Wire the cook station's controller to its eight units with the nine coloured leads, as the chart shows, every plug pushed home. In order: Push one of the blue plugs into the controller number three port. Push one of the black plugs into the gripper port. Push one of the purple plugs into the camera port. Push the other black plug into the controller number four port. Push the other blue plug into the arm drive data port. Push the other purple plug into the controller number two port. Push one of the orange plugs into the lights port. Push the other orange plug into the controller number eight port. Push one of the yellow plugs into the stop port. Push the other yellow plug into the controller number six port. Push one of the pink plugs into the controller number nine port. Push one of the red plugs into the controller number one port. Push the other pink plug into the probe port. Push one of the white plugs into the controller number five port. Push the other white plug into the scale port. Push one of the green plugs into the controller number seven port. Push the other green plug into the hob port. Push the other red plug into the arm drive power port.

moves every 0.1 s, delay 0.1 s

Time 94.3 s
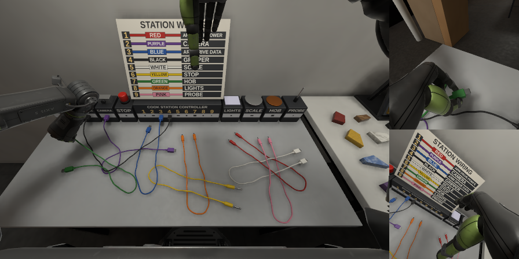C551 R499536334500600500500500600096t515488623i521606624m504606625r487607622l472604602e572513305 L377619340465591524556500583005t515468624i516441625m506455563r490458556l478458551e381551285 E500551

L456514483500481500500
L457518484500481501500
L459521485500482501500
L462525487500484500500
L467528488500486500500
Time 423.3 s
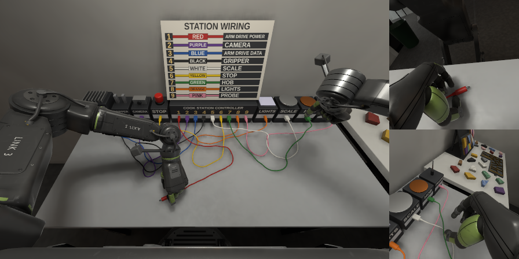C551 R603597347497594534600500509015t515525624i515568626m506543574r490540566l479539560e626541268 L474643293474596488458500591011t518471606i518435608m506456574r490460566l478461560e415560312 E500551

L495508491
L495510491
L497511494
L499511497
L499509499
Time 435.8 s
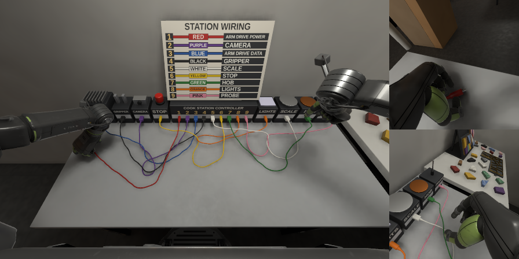C551 R603597347497594534600500509015t515525624i515568626m506543574r490540566l479539560e626542268 L385647343480596520571500571011t518472607i517434608m506456574r490459566l479461560e387562292 E500551

L500505499
L500502499
hold
hold
L500499499t500495500i501505500
L500498499e501497502
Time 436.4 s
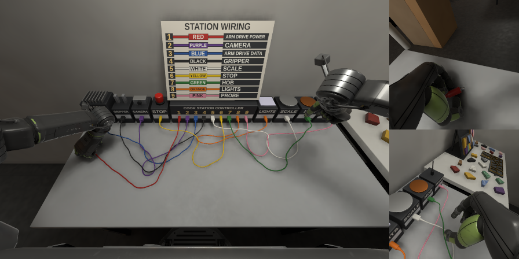C551 R603597347497594534600500509015t515525624i515568626m506543574r490540566l479539560e626542268 L385650343480596520571500571011t518472607i517434608m506456574r490459566l479461560e387564293 E500551

Li501505500e502496503
Li500505500
Lt500499500i500505500
L500499499t500498500i501505500
L500497499t500499498i500503498
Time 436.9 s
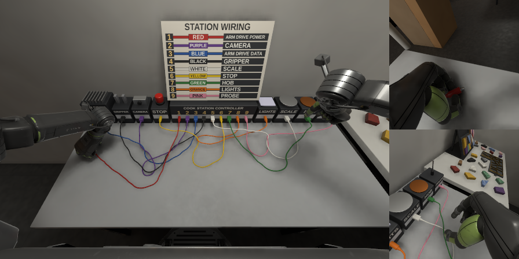C551 R603597347497594534600500509015t515525624i515568626m506543574r490540566l479539560e626542268 L385650343480596520571500571003t518467607i518442608m506456574r490459566l479461560e388563293 E500551

L500493499t501492495i502508495m500500498r500500497l500500498
L500482499501501500500t502486491i503513491m500500497
L500471500501503499500t502485491i503513491m500500497r500500497l501500497
L499462504502511497500t501484492i503515491m500500497r500500497
L498460508504521494500m500500497r500500497l501499497
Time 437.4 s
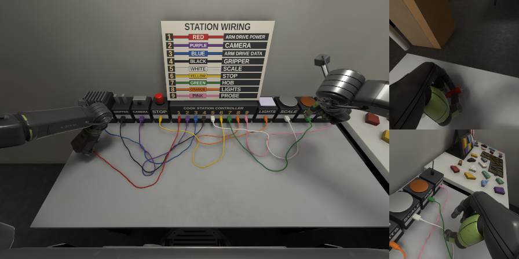C551 R603597347497594534600500509015t515525624i515568626m506543574r490540566l479539560e626542268 L385643343481596521572499569000t518465605i519444607m507456571r490460563l479461558e385559291 E500551

L497469510504526492500m500500497r500500497
L497482512504528491500m500500497r500500497l500500498
L497494514503529491500m500500497l500500498
L496502515503529490500m500500497r500499497l500500498
L495511517502528490500
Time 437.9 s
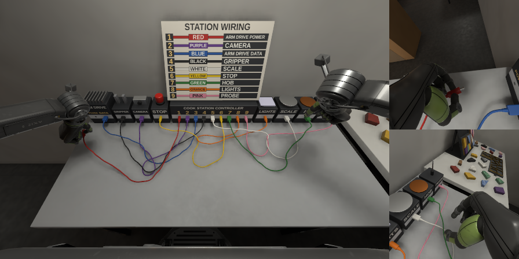C551 R603597347497594534600500509015t515525624i515568626m506543574r490540566l479539560e626542268 L385630350508595530594484529000t518465606i519444608m507456566r491460559l479461554e375552278 E500551

L492518519501527491500t502485492m500499498l500499499
L489518519500518494500
L487513516501507497500m500499498r499499499l500499499
L492507509501502499500
hold
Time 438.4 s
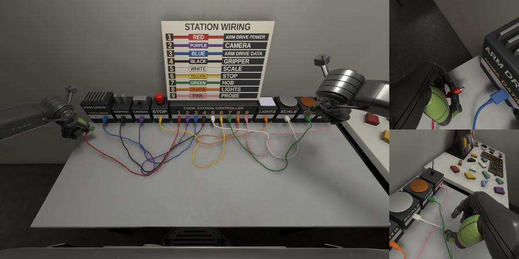C551 R603597347497594534600500509015t515525624i515568626m506543574r490540566l479539560e626542268 L381638359531592523595470493000t518465606i519444608m507455563r490458557l479459552e375555277 E500551

L500499499r500499499l500499499
hold
L500498498
L503494490500500501500
L507491481500501503500
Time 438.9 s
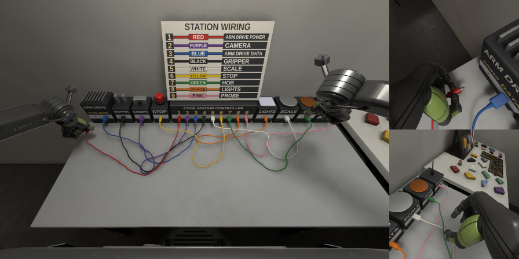C551 R603597347497594534600500509015t515525624i515568626m506543574r490540566l479539560e626542268 L381639360531592523595470492001t518465606i519444608m507455562r490457556l478458551e375555277 E500551

L521493476501504507500
L535496476502507512500e498496497
L542499478503508514500e503499506
L542504480504508513500e506502512
L537515482504507511500e509509516
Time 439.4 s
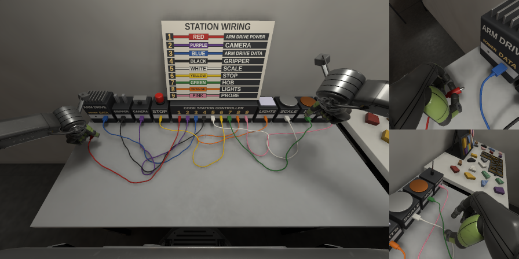C551 R603597347497594534600500509015t515525624i515568626m506543574r490540566l479539560e626542268 L393636349518595524597486483001t518465606i519444608m507455562r490457556l478458551e373553273 E500551

L530524485503506509500e512513520
L517526490502503506500
L506522496501501502500
L501516498
L499510498
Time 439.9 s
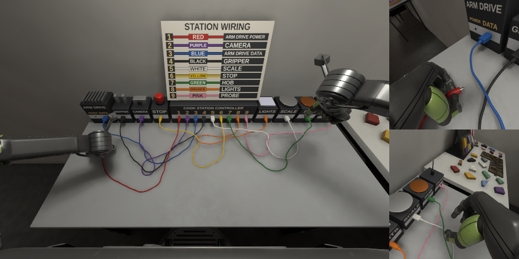C551 R603597347497594534600500509015t515525624i515568626m506543574r490540566l479539560e626542268 L405647343507596528597500474001t518465606i519444608m507455562r490457556l478458551e378559281 E500551

L499505499
L500501499
hold
hold
Lt501489494i502512492
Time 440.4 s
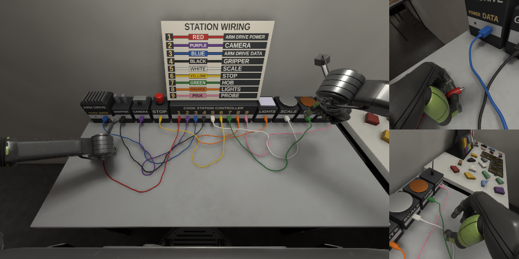C551 R603597347497594534600500509015t515525624i515568626m506543574r490540566l479539560e626542268 L405650343508596528597500474001t518465606i519444608m507455562r490457556l478458551e378561282 E500551

Lt501496498i501505498
Lt500501500i499499500
Lt500503501i499497500
Lt500505501i499495499
Lt500507501i499492500m500501505r500501504l500502504
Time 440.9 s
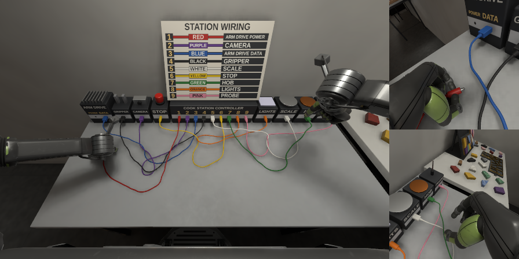C551 R603597347497594534600500509015t515525624i515568626m506543574r490540566l479539560e626542268 L405650343508596528597500474003t518467606i519442608m507455562r490457556l478458551e378561282 E500551

Lt499505500m500502507l500501503
Lt499502500m500501508r500502506l501502506
Li499499500m500500506
Lm500500505r500500502l500500503
Lt500499500r500500502l500500502
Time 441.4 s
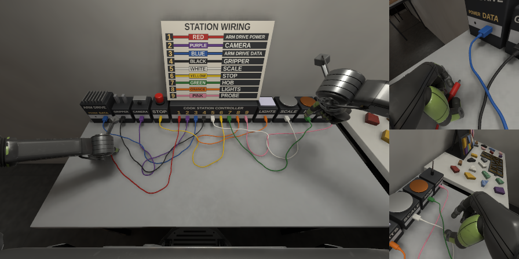C551 R603597347497594534600500509015t515525624i515568626m506543574r490540566l479539560e626542268 L405650343508596528597500474012t518473607i518434608m507456571r490460562l479461557e378561282 E500551

L500496499r500500502
L500492499r500500502
L500483499r500500502l501500501
L500477499
L500483500l500500501
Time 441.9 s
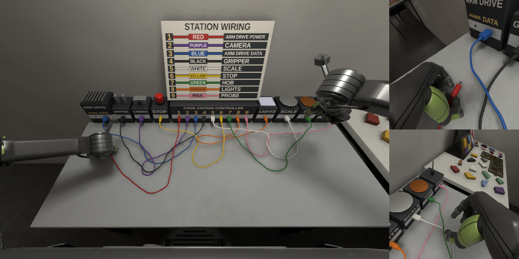C551 R603597347497594534600500509015t515525624i515568626m506543574r490540566l479539560e626542268 L405647342507596528597500474012t518472607i517434608m507457574r490459565l479461559e377559281 E500551

hold
hold
hold
L500499499
L500499498500499500500
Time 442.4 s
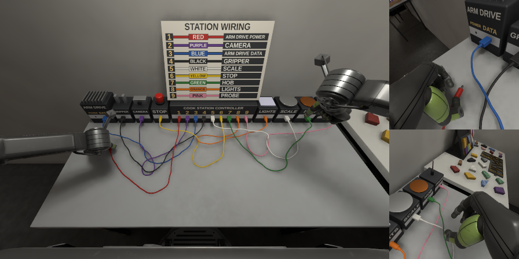C551 R603597347497594534600500509015t515525624i515568626m506543574r490540566l479539560e626542268 L405643343507596528597500474011t518472607i517434608m507457574r490459566l478461560e376558280 E500551

L501499498500493500500
L503499498500486500500
L504500497500479500500
L504501497500474500500
L504500496499472500500
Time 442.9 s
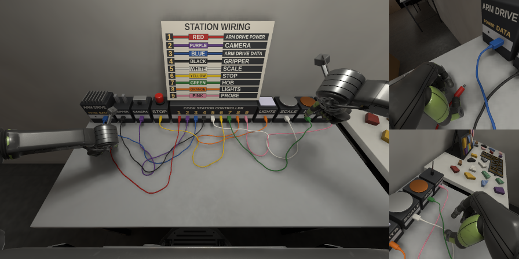C551 R603597347497594534600500509015t515525624i515568626m506543574r490540566l479539560e626542268 L406643342501596529600500498011t518472607i517434608m507457574r490459566l478461560e380559284 E500551

L505500496499473500500
L504500497500478500500
L503499498500484500500
L501499498500492500500
hold
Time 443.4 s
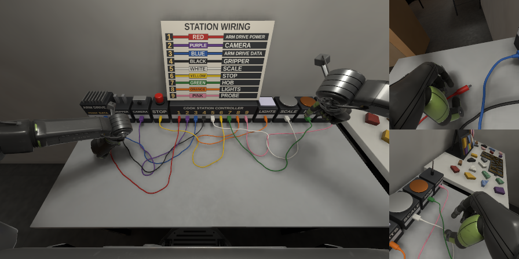C551 R603597347497594534600500509015t515525624i515568626m506543574r490540566l479539560e626542268 L408643341489596527593500538011t518472607i517434608m507457574r490459566l478461560e387563292 E500551

hold
hold
L497501502500498500500
L494504505500497500500
L492506506500497500500
L492508505500496500500
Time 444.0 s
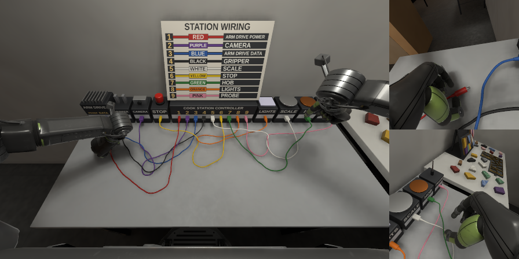C551 R603597347497594534600500509015t515525624i515568626m506543574r490540566l479539560e626542268 L406645342488596526591500541011t518472607i517434608m507457574r490459566l478461560e388564293 E500551

L495510503
L498511501
L499508500
L499505499
hold
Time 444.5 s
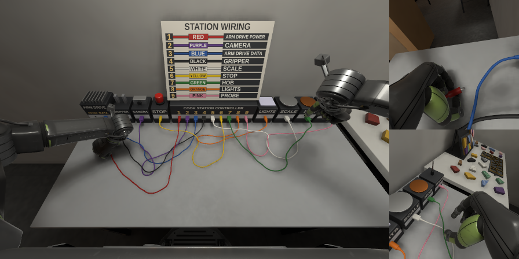C551 R603597347497594534600500509015t515525624i515568626m506543574r490540566l479539560e626542268 L404650344487596526590501544011t518472607i517434608m507457574r490459566l478461560e390567294 E500551

L500500499
hold
hold
L500499499t500495500i501505500
L500498499
Li501505500
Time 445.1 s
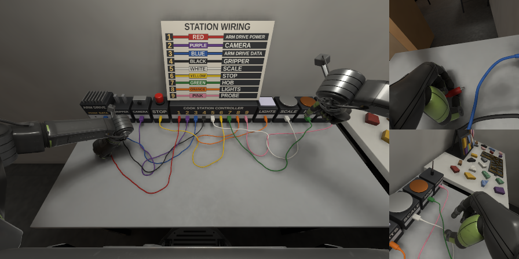C551 R603597347497594534600500509015t515525624i515568626m506543574r490540566l479539560e626542268 L405650344487596526590501544008t518469607i518437608m507457574r490459566l478461560e390567294 E500551

Li500505500
Lt500499500i500505500
L499498499t500498500i500505500
L499496499t500499498i500503498e500497501
L500493499t501492495i502508495m500500498r500500498l501500498e500493502
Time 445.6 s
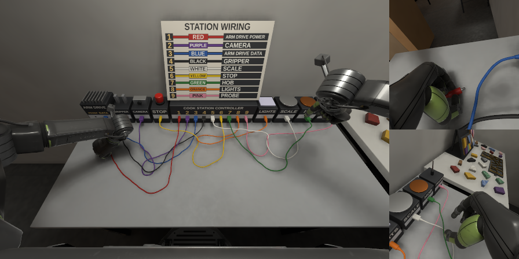C551 R603597347497594534600500509015t515525624i515568626m506543574r490540566l479539560e626542268 L404650344487596526590501544002t517467607i518442609m507457574r490459566l478461560e390567294 E500551

L500484499t502486491i503513491m500500497r500500497e497492499
L499474500501501499500t502485492i503513492m500500497l501500497e492486495
L494465502501504497500t502484492i503515491m500500497r500500497e486481489
L489460504501508495500m500500497r500500497l501500497
L481462509502515492500m500500497r500500497
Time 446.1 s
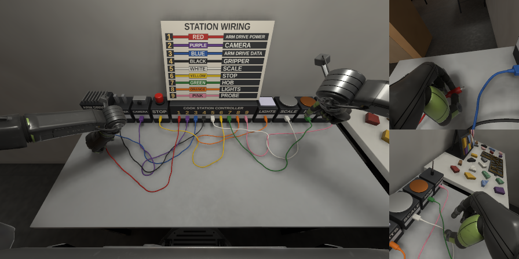C551 R603597347497594534600500509015t515525624i515568626m506543574r490540566l479539560e626542268 L403637344491596527592497540000t518465605i519444607m507457570r490460562l479461556e386560292 E500551

L474471513502520489500m500500497r500500497l500500498
L471489515501523487500m500500497l500500498
L470505516501523487500m500500497r500499497l500500498
L470518518501520489500
L472525519501516492500m500499498l500499499
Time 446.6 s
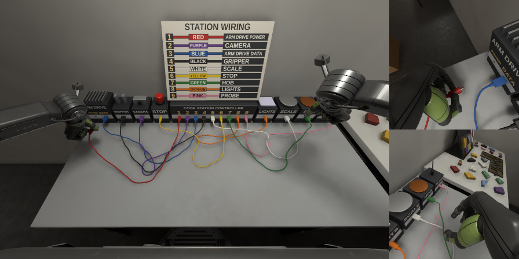C551 R603597347497594534600500509015t515525624i515568626m506543574r490540566l479539560e626542268 L390631353522594526597476504000t518465606i519444607m507457565r491459558l479461553e374554276 E500551

L477522517501509495500
L484513514m500499498r499499499l500499499
L492505508
L498501502500500501500
Lr500499499l500499499
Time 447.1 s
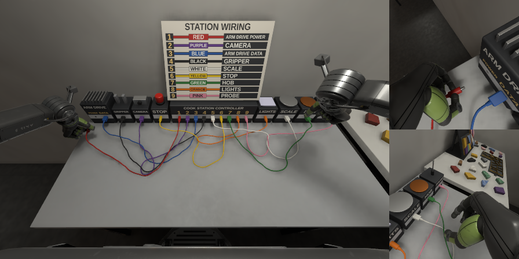C551 R603597347497594534600500509015t515525624i515568626m506543574r490540566l479539560e626542268 L382639360531592523595470493000t518465606i519444608m507455562r490458556l478459552e375557276 E500551

hold
L500498496
L501495486500499501500
L502491473500497503500
L506493459501492507500
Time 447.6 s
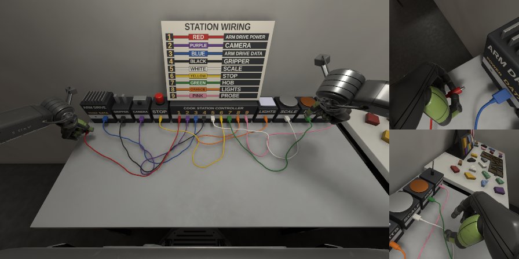C551 R603597347497594534600500509015t515525624i515568626m506543574r490540566l479539560e626542268 L382638356529593523596472494000t518465606i519444608m507455562r490457555l478459551e374557274 E500551

L509497450501488510500
L511500446501485512500
L511504447500485513500e497501492
L510514450499486513500e501505502
L508522458499487511500e503509508
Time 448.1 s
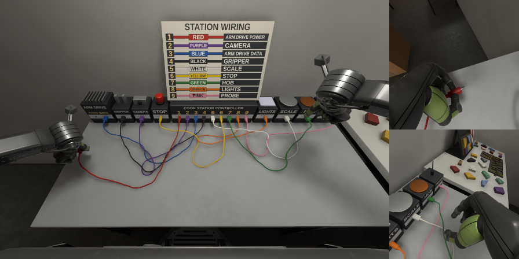C551 R603597347497594534600500509015t515525624i515568626m506543574r490540566l479539560e626542269 L385638330503595529598492516000t518465606i519444608m507455562r490457555l478459551e369556264 E500551

L505526473499492507500e505510512
L502525488499497503500
L501519496499499500500
L500511499
L500504499
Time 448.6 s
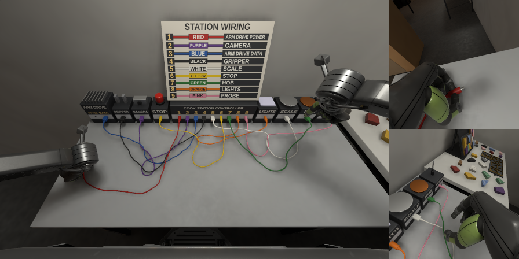C551 R603597347497594534600500509015t515525624i515568626m506543574r490540566l479539560e626542268 L387650320492596528597500526000t518465606i519444608m507455562r490457555l478459551e371561269 E500551

L500501499
hold
hold
L500499499
hold
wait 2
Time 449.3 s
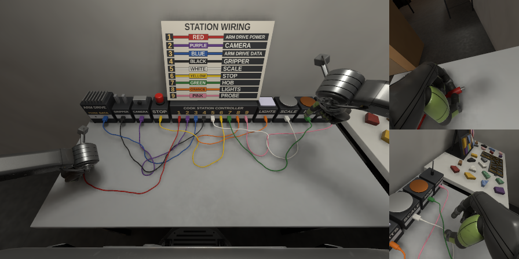C551 R603597347497594534600500509015t515525624i515568626m506543574r490540566l479539560e626542268 L387650320493596528597500526000t518465606i519444607m507455562r490457555l478459551e372561269 E500551

Lt500491495i502510494
Lt500498499i500502499
Lt500502500i500498500
Lt500504501i499496500
Lt500506499i499492500m500500502r500501502l500501501
Lt499507500i499492500m500501506r500503503
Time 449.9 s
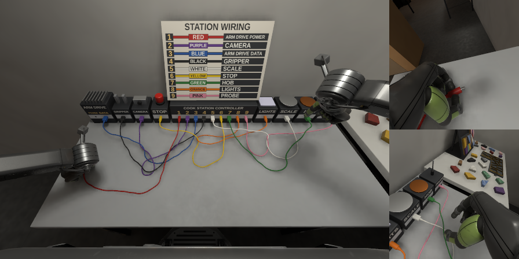C551 R603597347497594534600500509015t515525624i515568626m506543574r490540566l479539560e626542268 L387650320493596528597500526006t518468606i518440608m507455562r490458556l478459551e371561269 E500551

Lt499503500i499495500m500501508r500502506l500501504
Li500499500m500501507r500501504
Lt500499501m499500505r500500503l501501506
Lm499500504r500499504
Ll501501504
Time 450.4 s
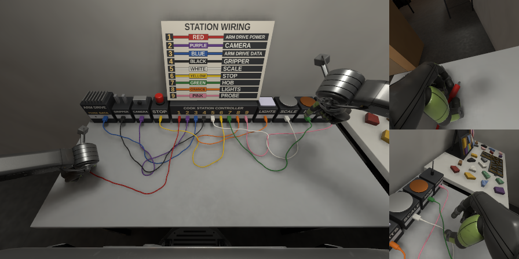C551 R603597347497594534600500509015t515525624i515568626m506543574r490540566l479539560e626542268 L387650320493596528597500526012t517472606i517434608m506457572r490460562l478461557e371561269 E500551

L500496499r500500502
L500490499r500500502
L500481499
L500479499r500500501
L500487499
